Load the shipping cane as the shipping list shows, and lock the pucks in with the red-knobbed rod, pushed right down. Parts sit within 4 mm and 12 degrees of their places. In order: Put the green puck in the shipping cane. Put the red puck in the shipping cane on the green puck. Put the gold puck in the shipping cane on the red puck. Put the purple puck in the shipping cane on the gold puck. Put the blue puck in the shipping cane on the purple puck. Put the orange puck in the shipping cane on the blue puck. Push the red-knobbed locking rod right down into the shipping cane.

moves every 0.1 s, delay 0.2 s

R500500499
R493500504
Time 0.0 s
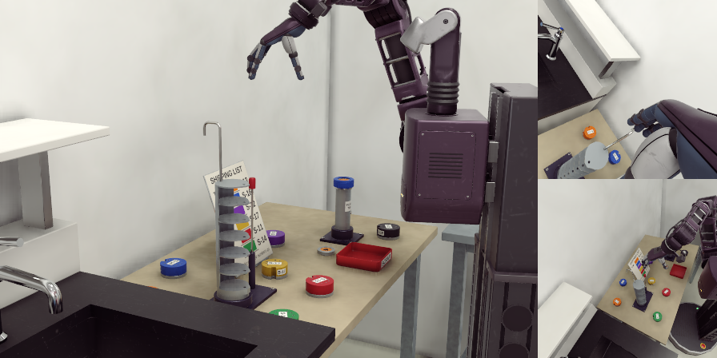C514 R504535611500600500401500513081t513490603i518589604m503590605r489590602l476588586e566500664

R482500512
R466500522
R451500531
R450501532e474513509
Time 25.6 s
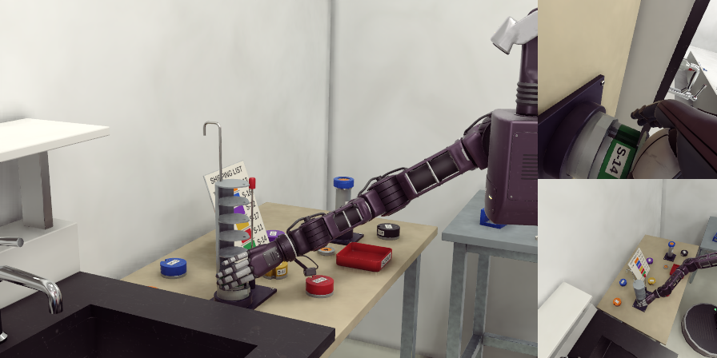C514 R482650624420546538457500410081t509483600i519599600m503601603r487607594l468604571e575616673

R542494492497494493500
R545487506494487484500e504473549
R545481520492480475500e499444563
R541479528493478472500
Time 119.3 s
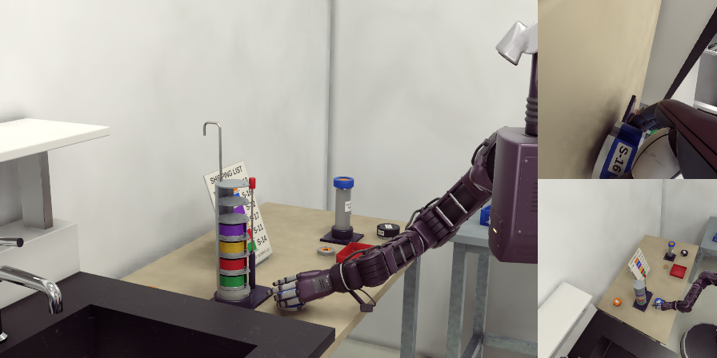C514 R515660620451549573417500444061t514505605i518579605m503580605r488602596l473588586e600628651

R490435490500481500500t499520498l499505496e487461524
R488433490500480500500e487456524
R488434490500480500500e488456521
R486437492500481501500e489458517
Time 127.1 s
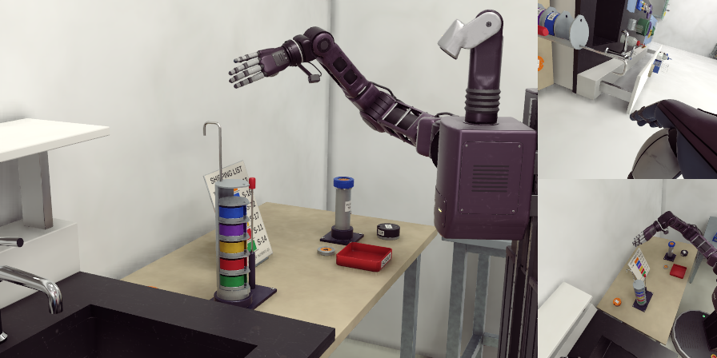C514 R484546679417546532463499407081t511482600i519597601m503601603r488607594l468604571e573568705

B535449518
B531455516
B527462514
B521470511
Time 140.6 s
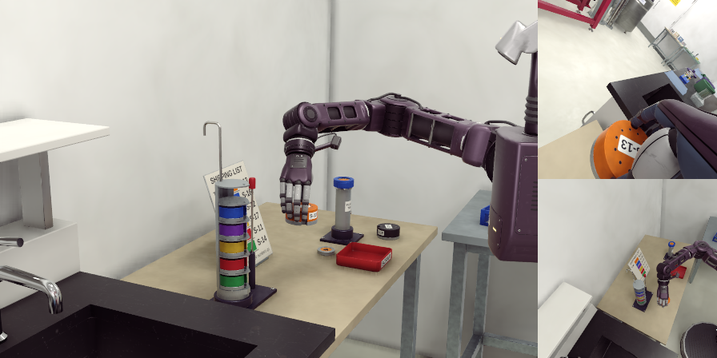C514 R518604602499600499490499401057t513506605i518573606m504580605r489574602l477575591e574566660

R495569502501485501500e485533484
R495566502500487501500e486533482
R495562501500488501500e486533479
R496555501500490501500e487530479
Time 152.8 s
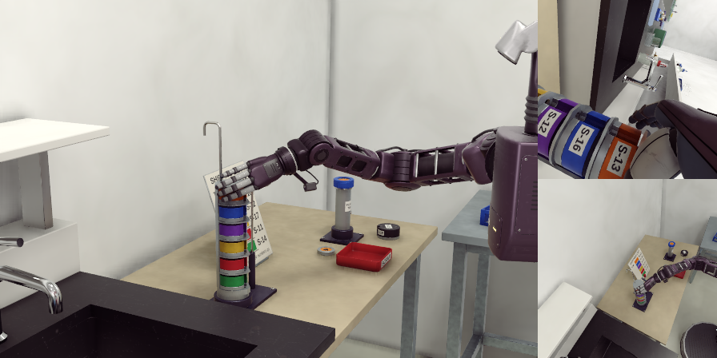C514 R482600625418546534461500408081t509481599i518594601m503596603r488607595l470597579e581597661

Rt500501501l498504496
Ri500502499l498504495
Rl499504495
hold
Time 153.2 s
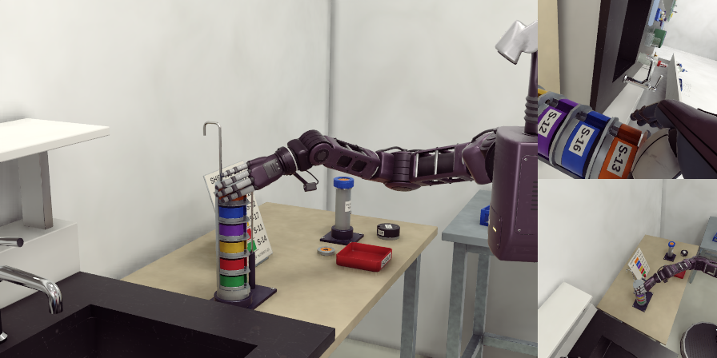C514 R482600625418546534461500408081t509484601i518597601m503601603r488607595l469600576e581597661

Rl499503495
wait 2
R508499495
R515499492
R524499488
R527499486
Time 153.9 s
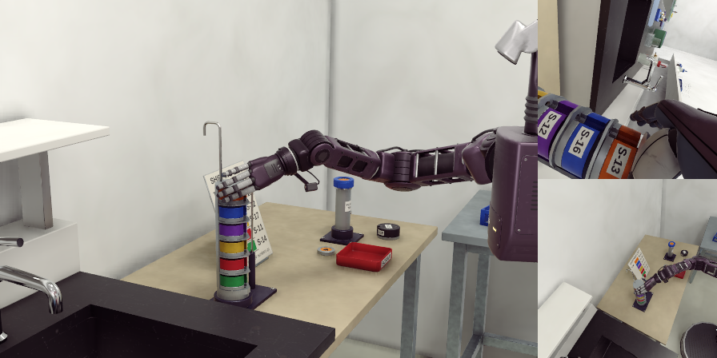C514 R483600624418546534461500408081t509484601i518596601m503601603r488607595l468603572e581598662

R525500487
R519500489
R511500493
hold
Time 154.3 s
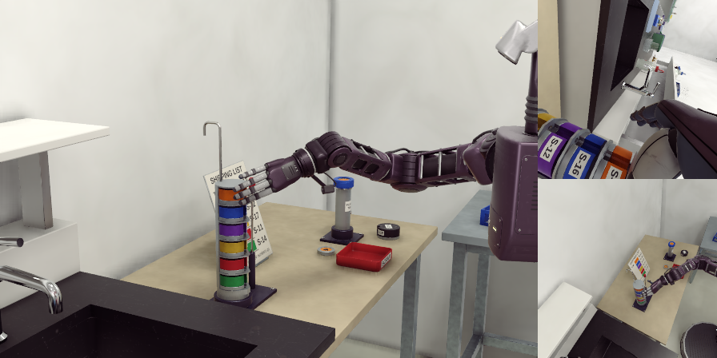C514 R492600620418546534461500408081t509484601i518597601m503601603r488607595l468603572e586599664

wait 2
Rl499501499
Rt501501500i501499500m501498500r500493503
Rt502503501i501496502m501494501r501465507l503484513
Rt503505503i501494503m502491502r503433487l511448514
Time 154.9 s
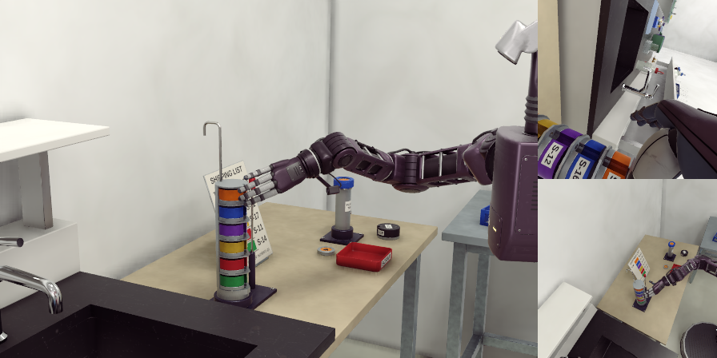C514 R494600619418546534461500408081t509484601i518597601m503601603r488607595l468604571e587599664

Ri501495502m501491501r504436464l514431489
Rm501494501r503462455l511446468
Rt501502501l504477465
Rl501497483
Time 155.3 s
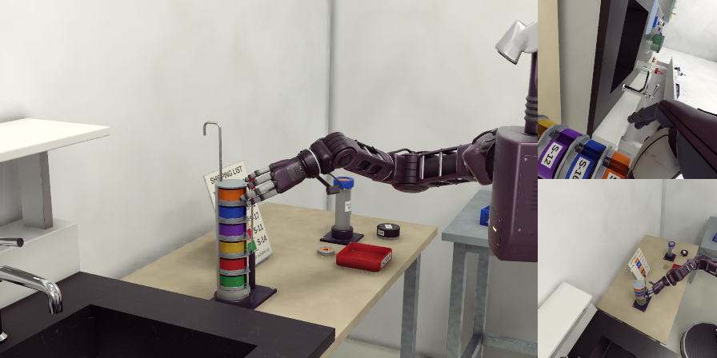C514 R494600619418546534461500408081t512488602i520591604m505593605r490544586l478555586e587599664

Rr500501497
R501498499r500500499l501500498
R501494499l500500499e500493501
R501488499l500500499e500487501
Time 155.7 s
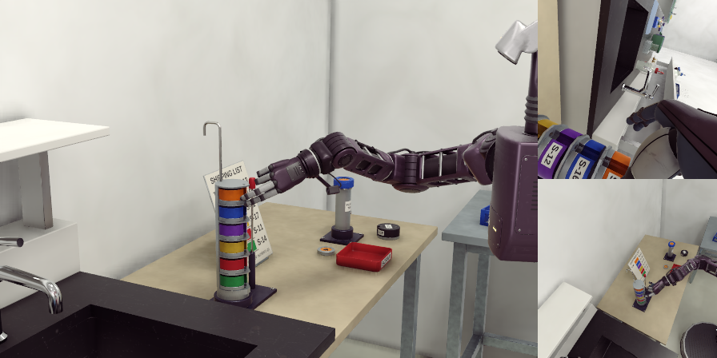C514 R494600618418546534461500408081t513489603i520589604m505590605r492534556l482533552e587599664

R500481499e500481500
R501476499e500477500
R501471499e499474500
R501472499e499474500
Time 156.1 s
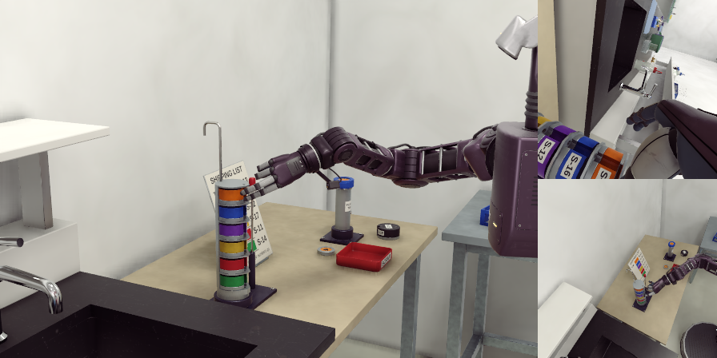C514 R494596619418546534461500408081t513490603i520589604m505590605r492533556l482533550e587595664

R500474499e499475500
R500478499e500477500
R501477498e500478500
R501477499e500478500
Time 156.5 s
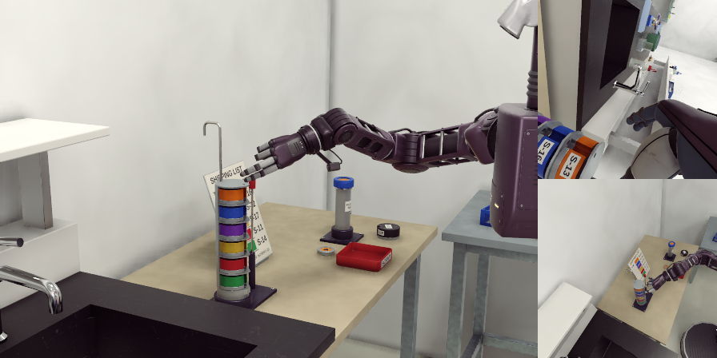C514 R494586619418546534461500408081t513490603i520589604m505590605r492533556l482533550e586586664

R501478498e500478500
R500479499e500478500
R500479499e500478500
R501479499e500479500
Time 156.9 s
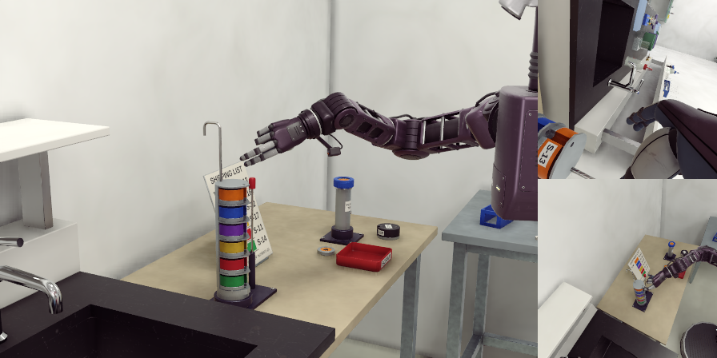C514 R494578619418546534461500408081t513490603i520589604m505590605r492533556l482533550e586578664

R501479499e500480500
R501479499e500480500
R501479499e500480500
R501481498e500480500
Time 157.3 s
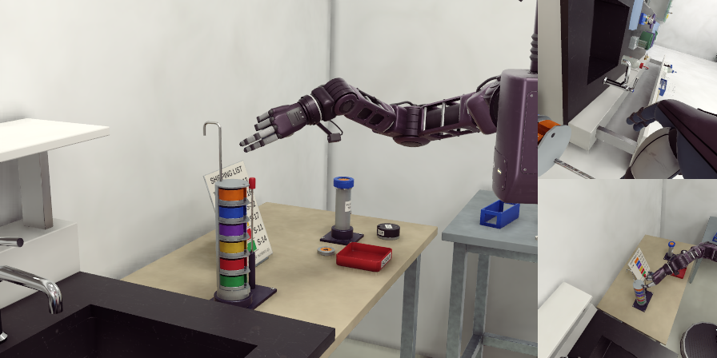C514 R494570619418546534461500408081t513490603i520589604m505590605r492533556l482533550e586570665

R501482498e501481500
R500481499e501480500
R500478499e500478500
R501478499e500478500
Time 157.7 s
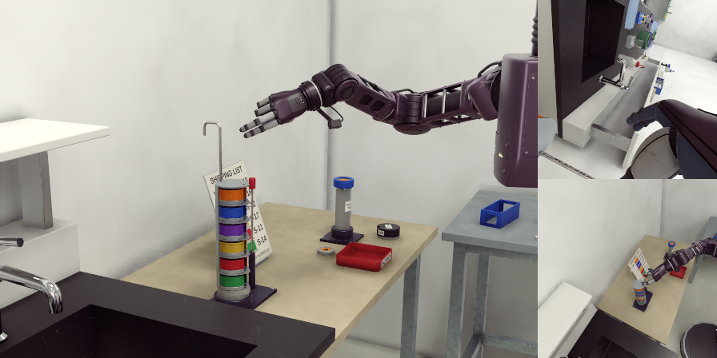C514 R494563619418546534461500408081t513490603i520589604m505590605r492533556l482533550e586563665

R501479498e501479500
R501483498e502480500
R501489498e502485500
R501495499e502494500
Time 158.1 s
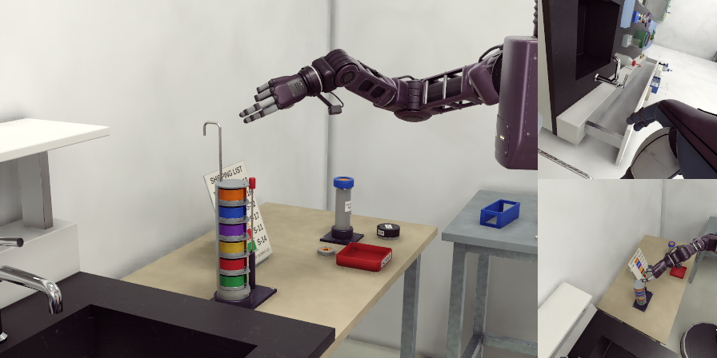C514 R494555619418546534461500408081t513490603i520589604m505590605r492533556l482533550e586555664

Re501499500
hold
hold
hold
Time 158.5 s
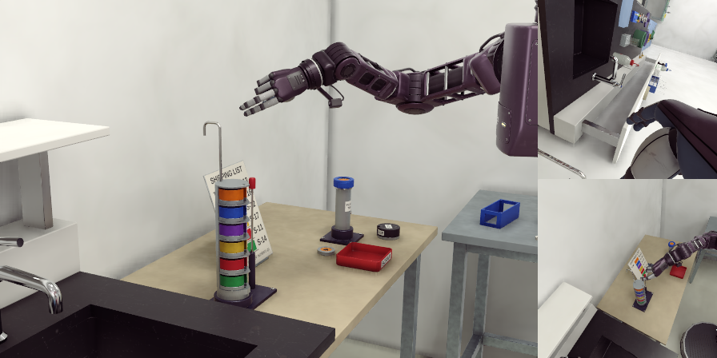C514 R494552619418546534461500408081t513490603i520589604m505590605r492533556l482533550e587551664

B501499500
B502494500
B505486500
R500500501 B509478500
B513469500
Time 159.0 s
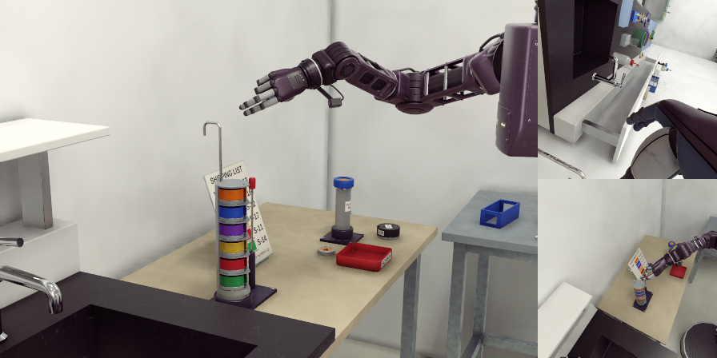C514 R494552619418546534461500408081t513490603i520589604m505590605r492533556l482533550e587551665

B515461500
B518455500
B520449500
B522444500
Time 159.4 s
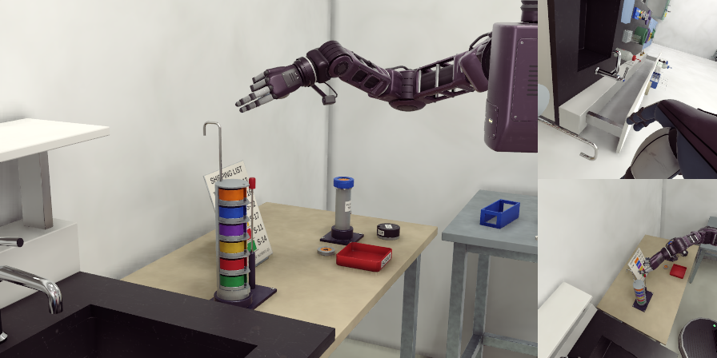C514 R491552631418546534461500408081t513490603i520589604m505590605r492533556l482533550e584551678

B523441501
B524439501
B524439500
B524439500
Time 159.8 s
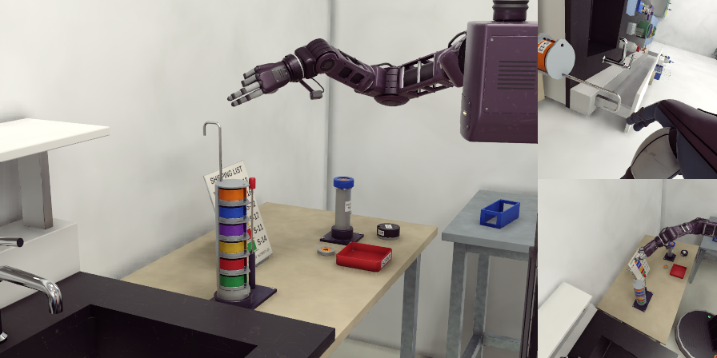C514 R485552655418546534461500408081t513490603i520589604m505590605r492533556l482533550e578551701

B524442500
B523444500
B520449500
B518454500
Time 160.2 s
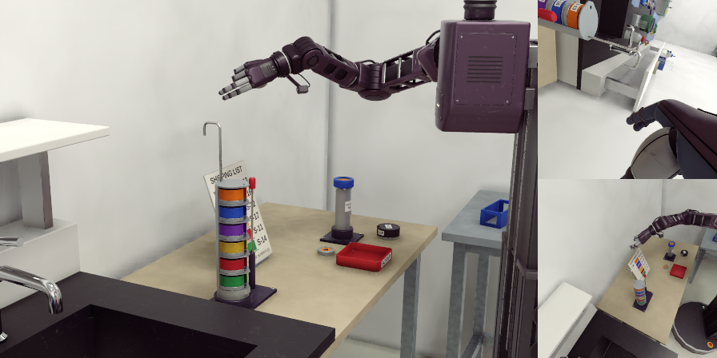C514 R479552681418546534462500408081t513490603i520589604m505590605r492533556l482533550e571551727

B515461500
B512468500
B509476500
B506485500
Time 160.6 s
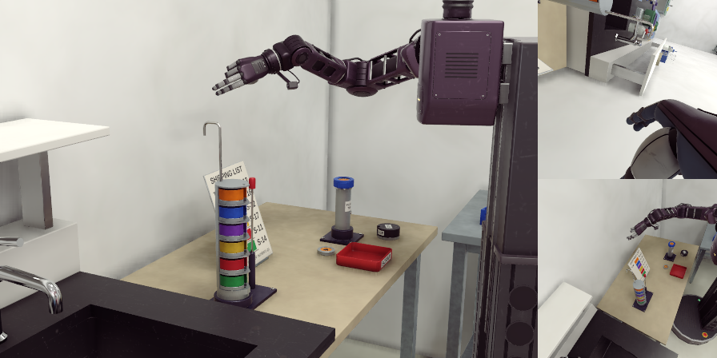C514 R473552702418546534462500408081t513490603i520589604m505590605r492533556l482533550e566551747

B503494500
hold
hold
hold
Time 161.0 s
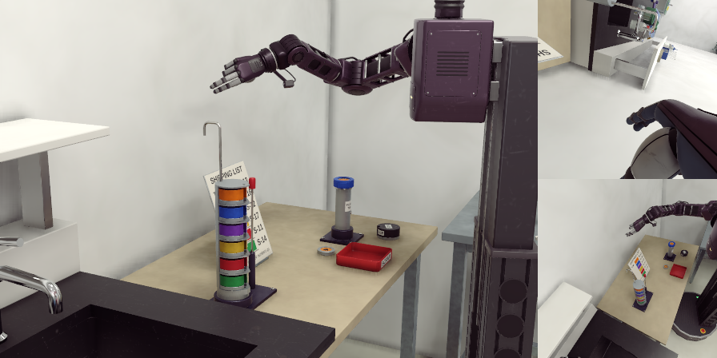C514 R472553709418546534462500408081t513490603i520589604m505590605r492533556l482533550e564551754

hold
hold
hold
hold
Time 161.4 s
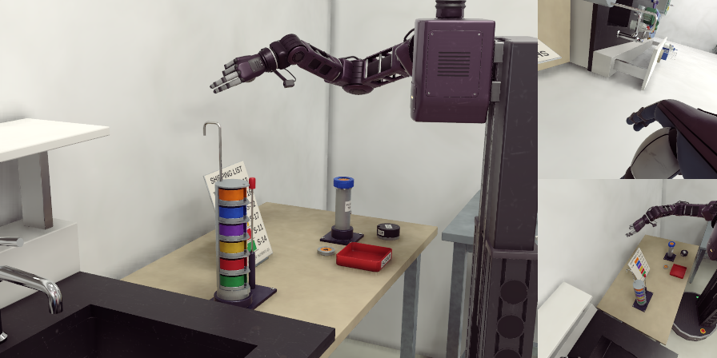C514 R472552708418546534462500408081t513490603i520589604m505590605r492533556l482533550e564551754

hold
R504504489498498496500t500511501i500485501m500488500
R507510479496495490500
R511518463494491483500t500513501i500487501m500488500
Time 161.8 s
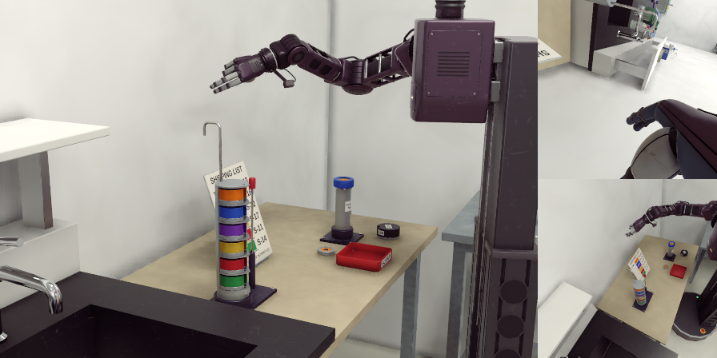C514 R472552709418546534462500408081t513490603i520589604m505590605r492533556l482533550e564551754

R514523452493489477500t500511500i500489500m500488500
R516527444493487474500t500512500i500488500m500488500
R516529442494486472500t500512500m500488500
R516529441495485471500t500505500i500499500m500498500
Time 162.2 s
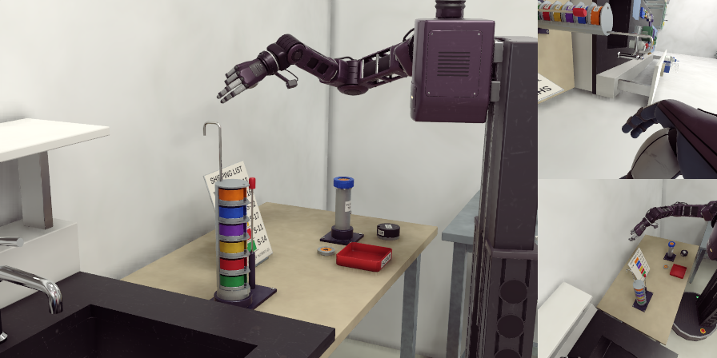C514 R475559697426563523470500404058t513504605i520572606m505575605r492533556l482533550e559551751

R517530440496486470500t501518497i499493499m500492498r500500498l500500498
R517530439497486470500t500503500i500498500m500497500r500501500l500500499e466499461
R516530439498486471500t501511498i500492499m500492499r500500499e466491460
R515529442499486472500t499495501i501502500m500500501r500500501l500500501e468488458
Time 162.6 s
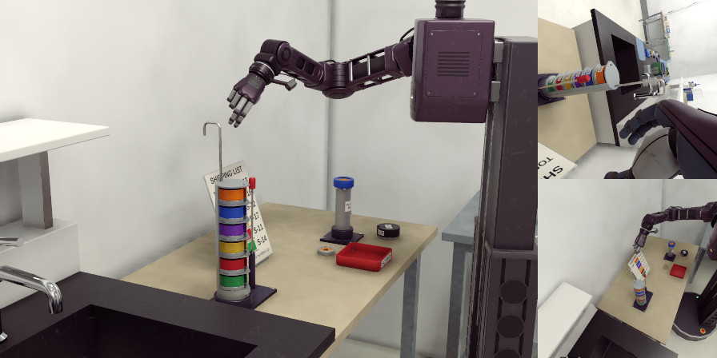C514 R482571675452587506488500401037t513515604i520564605m505566605r492533555l482533550e547553740

R514528446501488474500e471487456
R512522457501490479500e477489460
R509515469501493485500t500497500e484490470
R506508484
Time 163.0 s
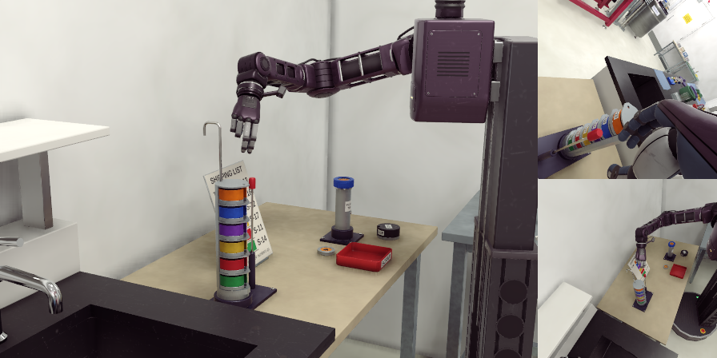C514 R489583653486599499506500400029t513519604i520561605m505561605r492534555l482533550e535549724

R503503493
R501500499500500500500
hold
hold
